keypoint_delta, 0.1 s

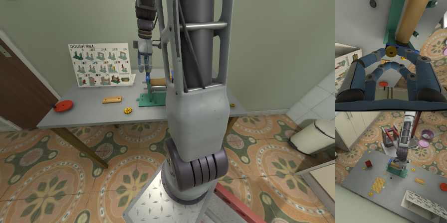R -127 287 583, -16 98 -7, 37 0 -93, 20, tips 18 -17 146, 18 19 146, -18 5 145, -18 -5 145. Base. Head -51 47. Camera 480, 0 73 68, 100 0 0

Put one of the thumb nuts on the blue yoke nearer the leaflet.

R500500500491500524509500477t500483498i500510499m500466476r500533477 B500500500 E501500
